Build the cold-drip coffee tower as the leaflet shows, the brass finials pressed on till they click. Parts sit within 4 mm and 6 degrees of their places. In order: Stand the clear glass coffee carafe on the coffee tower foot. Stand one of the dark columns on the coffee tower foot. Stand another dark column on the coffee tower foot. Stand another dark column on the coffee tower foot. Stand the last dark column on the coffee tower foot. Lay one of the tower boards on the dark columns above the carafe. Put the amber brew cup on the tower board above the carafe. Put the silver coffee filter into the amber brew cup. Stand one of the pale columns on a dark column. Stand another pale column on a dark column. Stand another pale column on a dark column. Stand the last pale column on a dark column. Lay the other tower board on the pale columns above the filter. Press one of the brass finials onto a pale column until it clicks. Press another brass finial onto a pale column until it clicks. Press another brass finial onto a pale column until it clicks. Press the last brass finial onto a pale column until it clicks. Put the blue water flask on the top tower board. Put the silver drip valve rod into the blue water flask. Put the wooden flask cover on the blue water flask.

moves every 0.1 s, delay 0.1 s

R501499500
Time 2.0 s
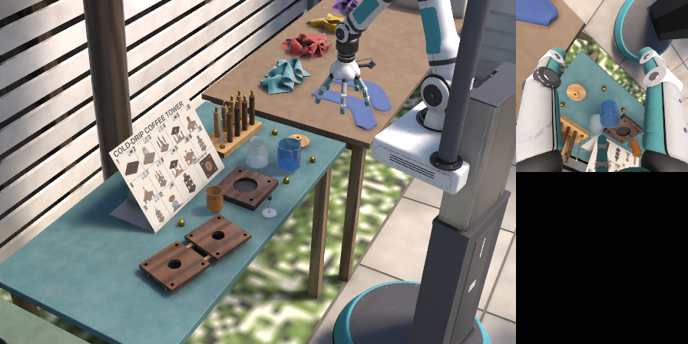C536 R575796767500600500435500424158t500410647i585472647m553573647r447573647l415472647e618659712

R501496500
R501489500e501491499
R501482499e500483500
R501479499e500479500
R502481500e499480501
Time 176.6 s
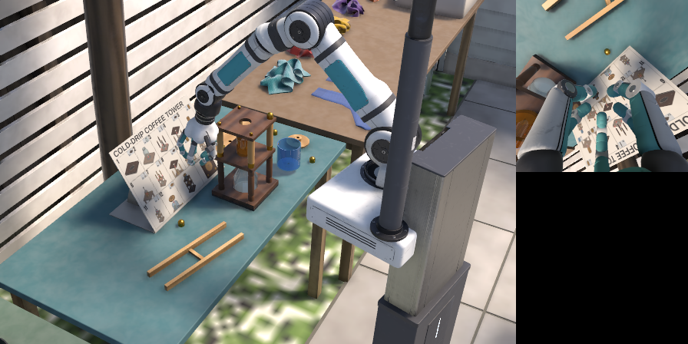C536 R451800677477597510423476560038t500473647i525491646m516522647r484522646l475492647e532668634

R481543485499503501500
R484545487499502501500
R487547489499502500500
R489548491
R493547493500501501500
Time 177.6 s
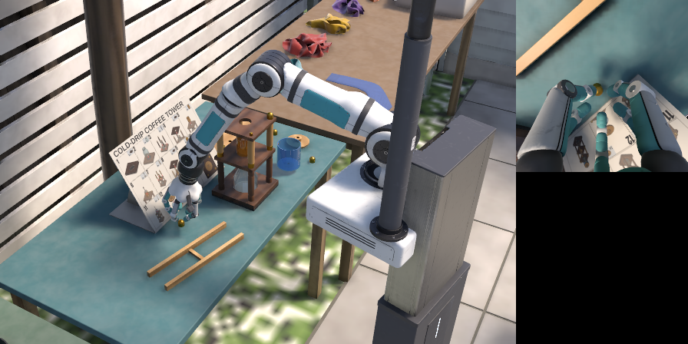C536 R438847667478597509427477564038t500473647i525491646m516522647r484522646l475492647e509703637

R501504500
hold
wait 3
R502499501
hold
R502498501
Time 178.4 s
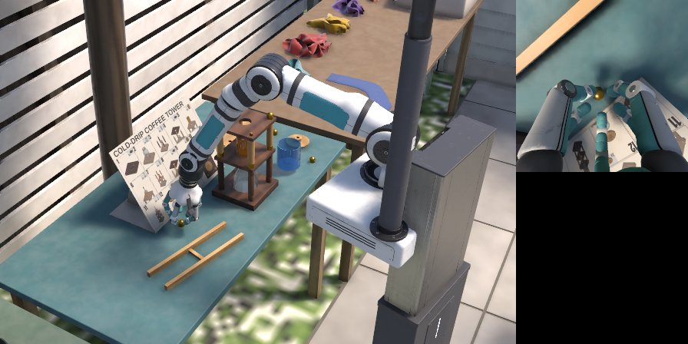C536 R438849667477597509427477564038t500473647i525491646m516522647r484522646l475492647e509706637

hold
hold
hold
R501503501
R502508503
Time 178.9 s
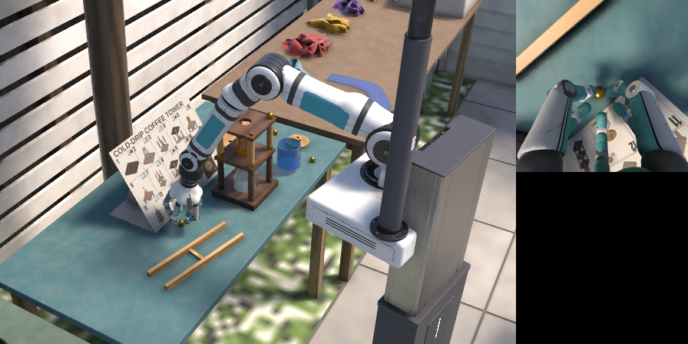C536 R439849668477597509427477564038t500473647i525491646m516522647r484522646l475492647e509706637

R502511502
R502511501
R501507500
R501504500
R501501500
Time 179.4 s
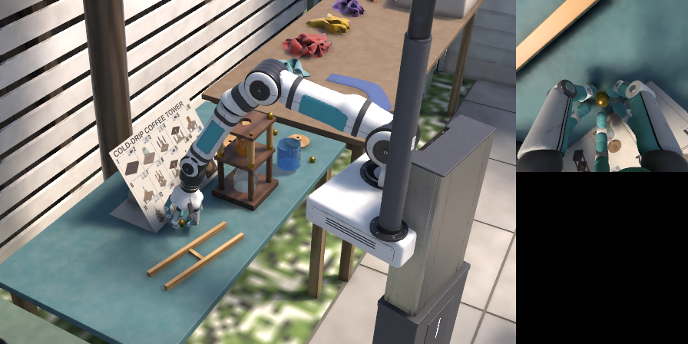C536 R439854668477597509427477564038t500473647i525491646m516522647r484522646l475492647e508710638

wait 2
R501500499
R501500498t500501500i499501500m498498500r501499500l502501500
Rt500505500i496502500m496496500r503496500l505502500
Rt500507500i493503500m495493500r505494500l508503500
Rt500509501i490503500m494491500r506492500l510503500
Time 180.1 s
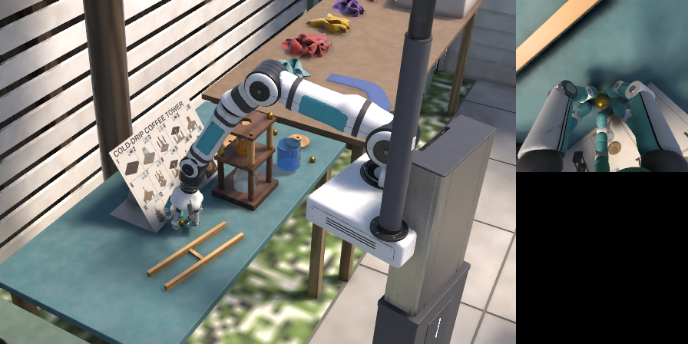C536 R439855668478597509427477564034t500476646i524492646m515520647r485520647l476492647e508711638

Rt500510501i489503500m497495500r507491500l506502500
Rt500505500i495501500m496495499r503496500l506502499
Rr502498498l504501498
Rt500510493i488504492m490487491r508488491l514504492
Rt500516490i479507486m485480485r514481485l522507486
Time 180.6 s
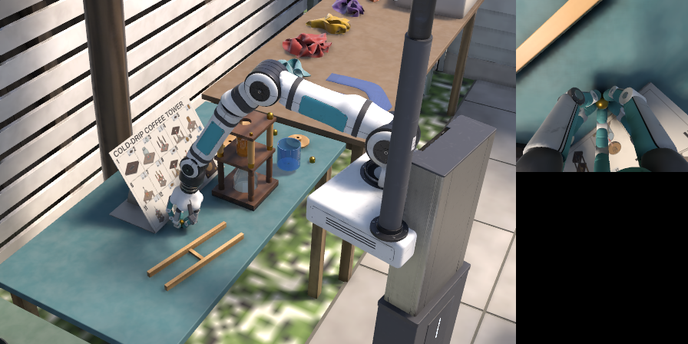C536 R439855668477597509427477564019t500484648i516495648m511514648r489515648l484495647e508711638

Rt500517489i478507484m485479483r515480484l523508484
Rt500518489i477508484m484478482r516479483l524508483
Rt500519488i476508482m483476480r516478481l525509482
Rt500519488i475508482m482475479r517477480l526509481
R502497500r517476480l527509481
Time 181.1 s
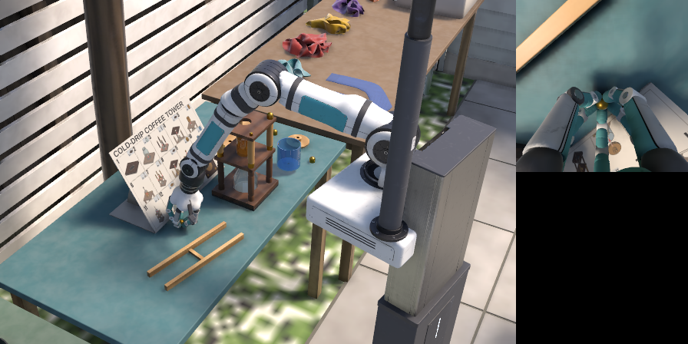C536 R439855668477597509427477564016t500485646i515495646m510513647r490513646l485495646e508711638

R502491500t500520487i474508481
R501482500
R501469501r518477480
R503458502
R505452506
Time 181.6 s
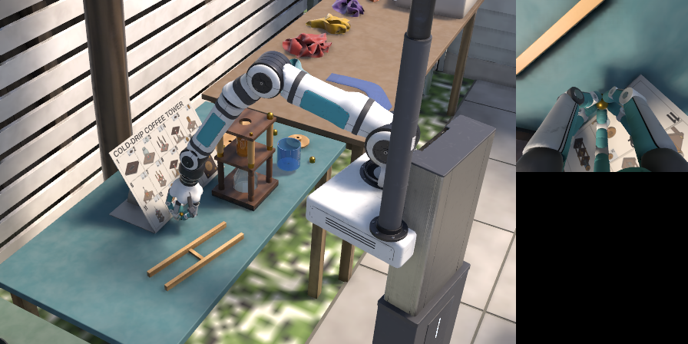C536 R439845668477597509427477564016t500485646i515495646m510513647r490513646l485495646e509704637

R507451509
R509450511
R511451514
R513452517
R514453518i474509481m482475478l526510481
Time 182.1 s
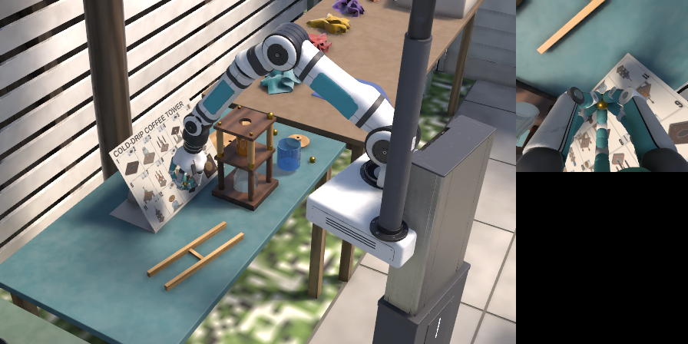C536 R443818674477597509427477564016t500485646i515495646m510513647r490514646l485495646e519685636

R516455520
R517456522
R518457524
R519458526
R520461527
